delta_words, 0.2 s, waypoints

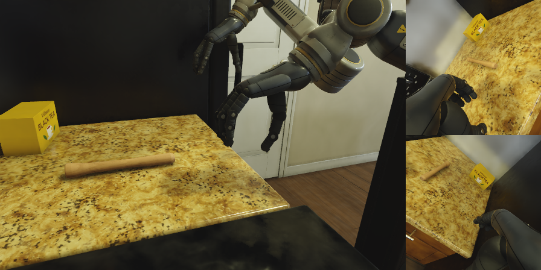R 46 115 795, 0 100 0, -95 0 -31, 96, tips 15 -12 123, 21 106 124, 4 106 125, -13 107 122, -28 104 102. L 76 178 431, -17 98 -14, 98 15 -14, 48, tips 15 -16 124, 21 -78 125, 4 -80 125, -12 -77 122, -28 -79 109. Camera 267, 0 37 93, 100 -1 0

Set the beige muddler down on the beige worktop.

R right 25 away 9 tipaway 0 L left 34 down 2 away 8 tipnear 3 cw 8 tipleft 3 close 8t500497500i500504500m500505500r500501500l500502501
